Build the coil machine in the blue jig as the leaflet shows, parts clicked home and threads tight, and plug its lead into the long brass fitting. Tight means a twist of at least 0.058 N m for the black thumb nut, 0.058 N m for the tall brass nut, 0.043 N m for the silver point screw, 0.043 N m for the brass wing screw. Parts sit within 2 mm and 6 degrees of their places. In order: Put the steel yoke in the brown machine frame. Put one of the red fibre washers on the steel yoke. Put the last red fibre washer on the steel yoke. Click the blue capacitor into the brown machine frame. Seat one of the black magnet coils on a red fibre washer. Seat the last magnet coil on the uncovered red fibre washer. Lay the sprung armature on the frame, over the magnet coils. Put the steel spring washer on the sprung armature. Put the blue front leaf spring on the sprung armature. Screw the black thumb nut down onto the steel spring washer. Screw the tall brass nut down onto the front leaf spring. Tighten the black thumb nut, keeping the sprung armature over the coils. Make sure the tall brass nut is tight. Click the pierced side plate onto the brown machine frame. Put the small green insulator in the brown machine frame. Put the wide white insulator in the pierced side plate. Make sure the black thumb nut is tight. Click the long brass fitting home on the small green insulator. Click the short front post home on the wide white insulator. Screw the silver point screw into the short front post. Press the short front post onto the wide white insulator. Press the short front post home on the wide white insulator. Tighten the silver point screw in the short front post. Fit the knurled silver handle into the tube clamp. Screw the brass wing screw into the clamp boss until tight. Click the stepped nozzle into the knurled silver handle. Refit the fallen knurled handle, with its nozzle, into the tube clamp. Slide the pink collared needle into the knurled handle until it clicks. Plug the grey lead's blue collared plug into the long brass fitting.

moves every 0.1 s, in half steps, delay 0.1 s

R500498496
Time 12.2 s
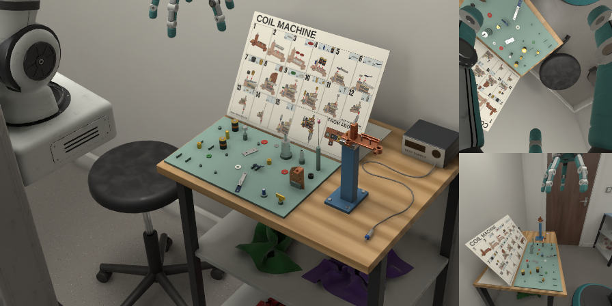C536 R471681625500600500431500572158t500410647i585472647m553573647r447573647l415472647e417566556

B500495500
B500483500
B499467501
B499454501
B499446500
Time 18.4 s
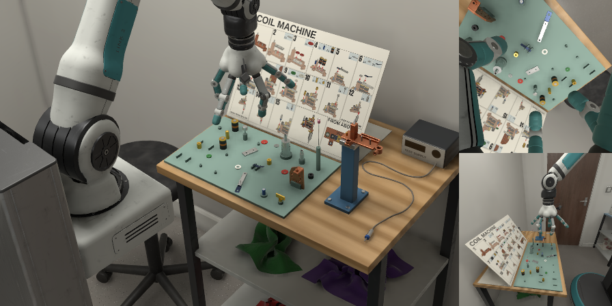C536 R496740624499600500439500580085t500443647i613463629m528538647r472538647l387463629e455613557

R502562536500506498500t500509500m493490490r507490490
R500562536502508498500t500510499m494491488r506491488
R500564536502508500500t500511496m494492491r506492491
R502564536502506500500t500511492m494492495r506492495
R502564536502506500500t500511490m494491499r506492499
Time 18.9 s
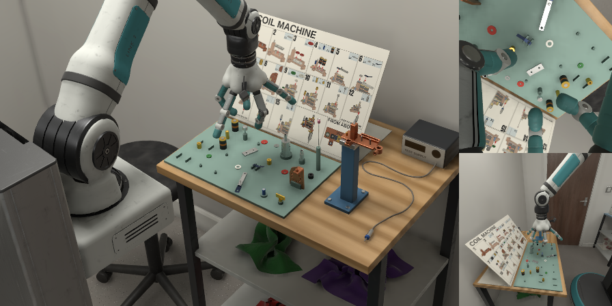C536 R497756634500600499444500583054t500457645i613463629m518525633r482525633l387463629e459624567

R500564534502506500500t500510490m497495500r503495500
R500564534502506500500t500510493m497496500r503496500
R502562532502506500500t500509496
R502558526t500508499
R501552520502504498500t500506500
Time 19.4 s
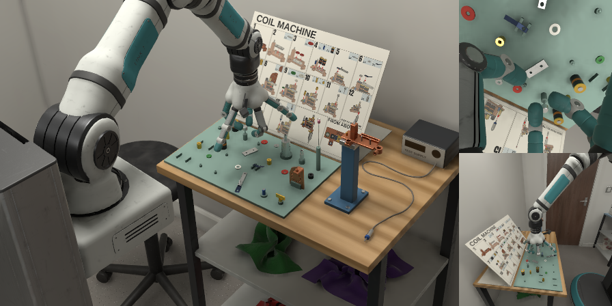C536 R497775644499600500449500586031t500474633i613463629m513518633r487518633l387463629e463643578

R499544514t500496500m499499499r501499499
R499534508500502500500t500499498i497501503m498497498r502497498l503501503
R500524502t500503500i500500501m500500499r500500499l500500501
R502516500m501501500r500501500
Rr499501501
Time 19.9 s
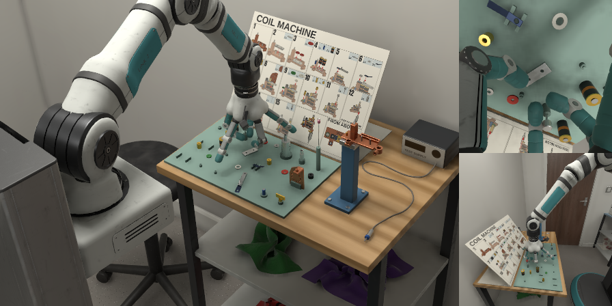C536 R497785647500600500450500587027t500477633i613463629m512517632r488517632l387463629e464651582

hold
Ri501500499l499500499
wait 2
Ri502499498l498499498
R500496494
hold
R500496496i501500499l499500499
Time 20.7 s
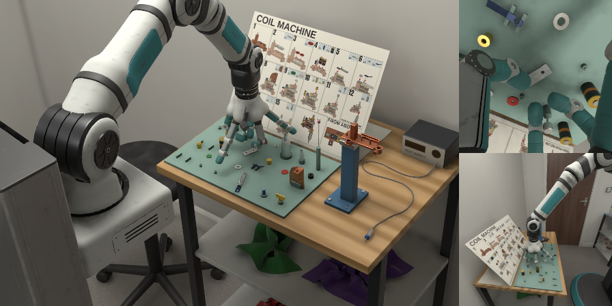C536 R497785647500600500450500587027t500478633i612464630m513518632r487517633l388464630e464650582

hold
hold
R502522500
R504544502502502500500i502499498l498499498
R502544500
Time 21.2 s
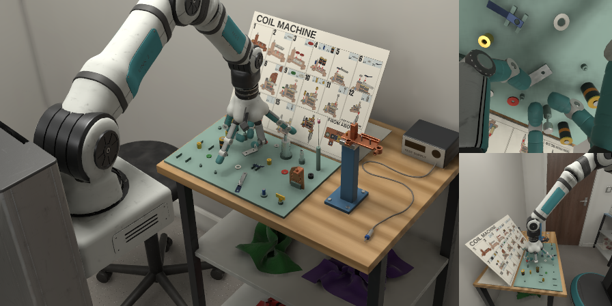C536 R498788646500600500450500587027t500478633i611464631m513518632r487517633l389464631e464654583

R500526498
R500510498i501500499l499500499
hold
hold
Rt500499501m500500501
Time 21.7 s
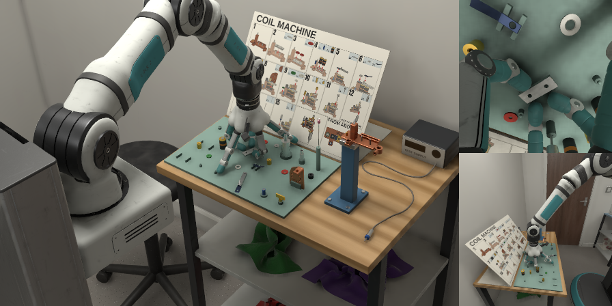C536 R498793647500600500451500587027t500479632i612464630m513517632r488517632l388464630e465657583

R500500498m499500501
Ri502499498r499501501l498499498
hold
Rt500499501
R500500496i500500499m500501501l500500499
Rt500501501m499499501r501499501
Rt500504501m497496501r503497501
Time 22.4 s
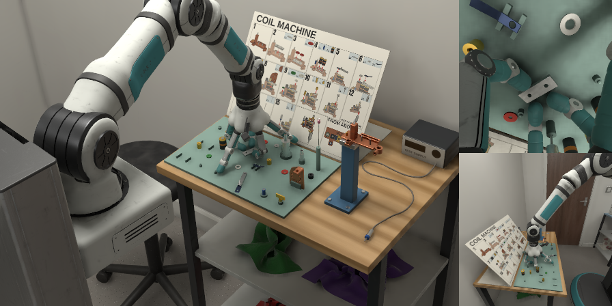C536 R498792647500600501451500587026t500479632i611464631m512517632r487517632l389464631e465657583

Rm497496500r503496500
Rt500505500m497496500r503496500
Rt500505500m497496500r503496500
Rt500505500m497496500r503496500
Rt500501499m499499499r501499499
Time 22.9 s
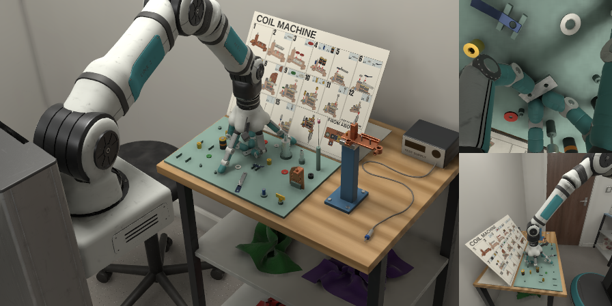C536 R498792647500600501451500587015t500484633i609465633m509513633r491513633l391465633e465657583

Rt500503496i502499498m498497496r502497496l498499498
Rt500506494i498500501m497495494r503495494l501500501
Ri495501504r503495496l504501504
Rt500506496i494502505m497494496l506502505
Ri494502505m498494497l507502506
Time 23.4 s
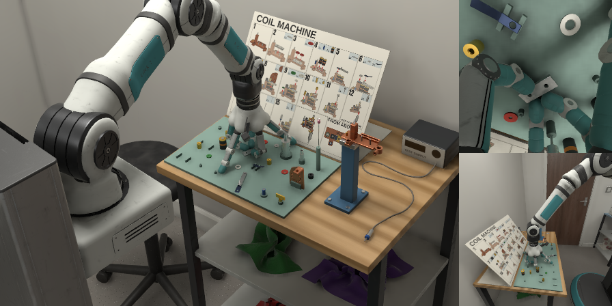C536 R498792647500600500451500587015t500485632i607465634m508513632r492513632l392465634e465657583

Ri493502505r502494496
Ri493502505l508502506
hold
R498500498
R498494498
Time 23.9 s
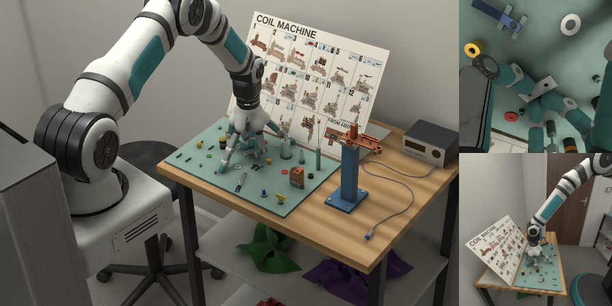C536 R498792647500600500451500587014t500484632i607465635m508513632r492513632l393465635e465657583

R500486496
R504470494
R509454489500500500500i494502504m499494496l504502503
R526434474i494502504r501494496
R543422459
